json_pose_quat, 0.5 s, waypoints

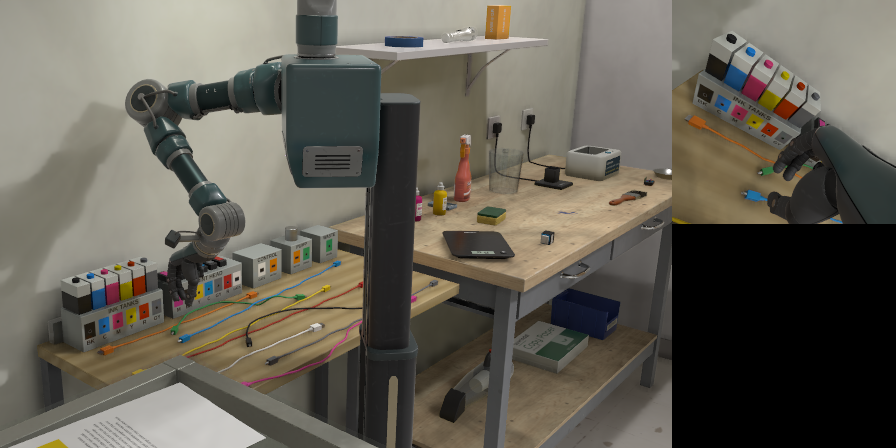R 318 -153 105, 6 0 -100, 60 -80 4, 20, tips 15 29 124, 24 65 125, 6 64 125, -10 40 67, -21 39 60. Base. Camera 174 1429 746, -11 -95 -29, -99 11 2
{"arm": {"position": [0.318, -0.153, 0.105], "rotation": [0.011, 0.948, 0.317, 0.029], "gripper": 0.020, "thumb": [0.015, 0.029, 0.124], "index": [0.024, 0.065, 0.125], "middle": [0.006, 0.064, 0.125], "ring": [-0.010, 0.040, 0.067], "little": [-0.021, 0.039, 0.060]}, "base": [0.000, 0.000, 0.000]}

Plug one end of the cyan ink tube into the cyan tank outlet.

{"arm": {"position": [0.313, -0.167, 0.041], "rotation": [0.006, 0.944, 0.327, 0.050], "index": [0.024, 0.064, 0.125], "ring": [-0.011, 0.040, 0.066]}}
